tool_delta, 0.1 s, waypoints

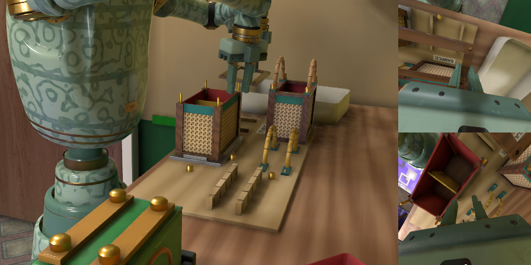R 103 230 1080, -7 99 11, 86 1 52, 34. L 177 229 1383, 0 100 1, 33 -1 94, 17. Base. Camera 406, 1 31 95, 100 -3 0

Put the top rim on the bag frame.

R464533507490510552500 L508444471501500501483 B500500500
